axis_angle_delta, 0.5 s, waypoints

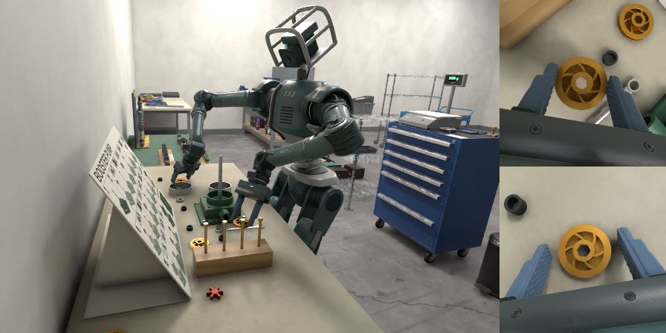R 454 -307 17, 18 -57 -81, -95 -30 0, 74. L 411 280 67, 52 27 -81, 46 -89 0, 55. Base. Camera 819 1100 523, -44 -85 -29, -89 45 4

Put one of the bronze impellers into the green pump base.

right position: 0.0 0.0 0.0
left position: -0.1 -12.2 15.2; rotation: -0.01 0.02 1.00 5.3; gripper: 4.5
base: 0.0 0.0 0.0
